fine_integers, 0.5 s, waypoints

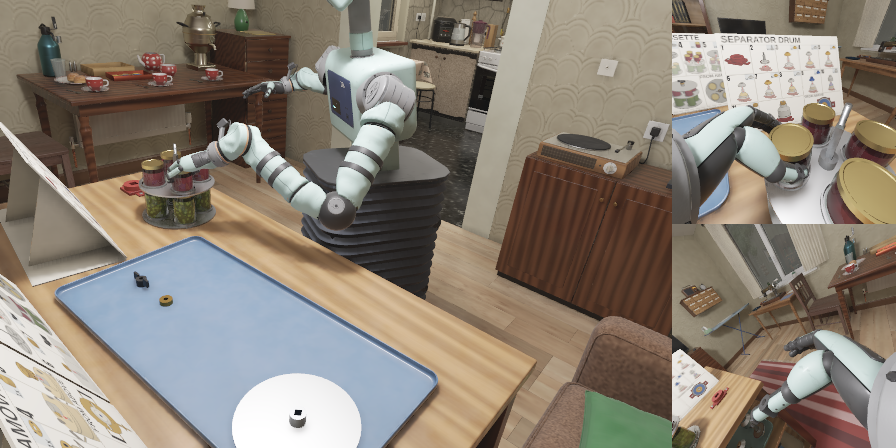R 274 -446 223, 72 63 -29, 63 -77 -11, 81, tips 13 -10 103, 18 89 104, 3 90 105. L 570 87 139, 29 -65 -70, -92 -40 -1, 48, tips 14 -9 104, 17 -68 105, 3 -70 105. Base. Camera 617 1276 607, -34 -82 -45, -94 34 8
27378,-44572,22295,-21007,-6528,-14875,8060,1260,-1034,10330,1783,8898,10428,338,8962,10528,56971,8691,13934,21392,-14109,9044,4819,1373,-852,10449,1696,-6837,10530,345,-7026,10533,0,0,0

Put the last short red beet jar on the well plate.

27389,-44544,22307,-20965,-6543,-14915,8060,1259,-1032,10331,1784,8896,10429,338,8961,10529,56990,8718,13622,21332,-14027,9076,3465,1371,-920,10452,1599,-6809,10523,362,-6900,10521,3,-20,-6
